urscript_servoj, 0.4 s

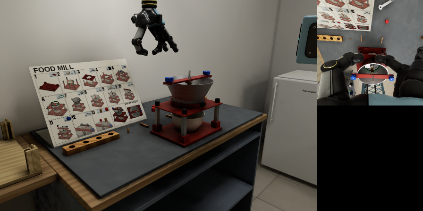R joints -8 37 -25 105 20 42 78, 699 -128 309, 0 -2 -100, -27 -96 2, 29, tips 0 -28 158, 30 125 157, 0 24 160, -30 125 157. Torso joints 686. Base. Camera 175 722 393, 47 -83 -29, -87 -50 0
servoj([-0.1365, 0.6518, -0.4303, 1.8335, 0.3569, 0.7309, 1.3634])
rq_move(207)
set_thumb([0.000, -0.028, 0.158])
set_index([0.030, 0.125, 0.157])
set_middle([0.000, 0.024, 0.160])
set_ring([-0.030, 0.125, 0.157])
set_torso([0.686])
set_base([0.000, 0.000, 0.0000])

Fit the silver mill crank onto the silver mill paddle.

servoj([-0.1380, 0.7036, -0.4834, 1.7385, 0.3940, 0.7940, 1.5129])
rq_move(213)
set_thumb([0.000, -0.026, 0.158])
set_index([0.030, 0.125, 0.158])
set_middle([0.000, 0.023, 0.160])
set_base([0.000, 0.000, -0.0002])
